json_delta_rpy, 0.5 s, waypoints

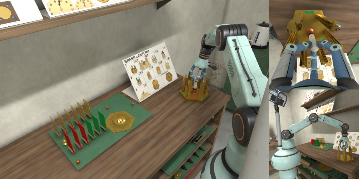R 445 -461 928, 7 16 -98, 46 87 18, 17, tips 0 -16 146, 14 8 146, -15 8 146. Base. Camera -53 526 1587, 61 -55 -57, -69 -72 -5

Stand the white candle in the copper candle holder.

{"arm": {"position": {"x": 0.5, "y": -1.3, "z": -4.4}, "rotation": {"roll": 0.1, "pitch": -0.6, "yaw": 0.0}, "grip": 0.01, "thumb": {"thumb_x": 0.0, "thumb_y": 7.4, "thumb_z": -3.8}, "index": {"index_x": -8.2, "index_y": -4.2, "index_z": -4.1}, "middle": {"middle_x": 9.3, "middle_y": -5.0, "middle_z": -5.2}}, "base": {"forward": -0.2, "left": 0.2, "turn_left": 0.0}}
